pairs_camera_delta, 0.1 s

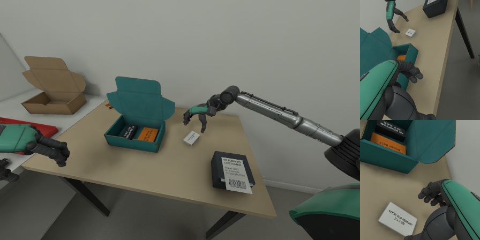R 67 30 570, -6 78 62, -81 -40 42, 74, tips 15 2 124, 21 91 125, 4 92 125, -13 92 122, -28 93 108. L -335 113 284, -7 78 63, -85 29 -44, 69, tips 15 -5 124, 24 -89 125, 7 -89 125, -10 -40 66, -22 -39 60. Base. Head -21 29. Camera 454, 7 -78 -62

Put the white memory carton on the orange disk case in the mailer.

R: position x=-4 y=+25 z=+15 rotation rx=-0.1 ry=+0.3 rz=+0.3 thumb thumb_x=+0 thumb_y=+0 thumb_z=+0 index index_x=+0 index_y=+0 index_z=+0 middle middle_x=+0 middle_y=+0 middle_z=+0 ring ring_x=+0 ring_y=+0 ring_z=+0 little little_x=+0 little_y=+0 little_z=+0 | L: position x=+0 y=+0 z=+0 grip=-1 thumb thumb_x=+0 thumb_y=+0 thumb_z=+0 index index_x=+0 index_y=+0 index_z=+0 middle middle_x=+0 middle_y=+0 middle_z=+1 ring ring_x=+0 ring_y=+0 ring_z=+0 little little_x=+0 little_y=+0 little_z=+0 | head pan=+0.1 tilt=+0.0
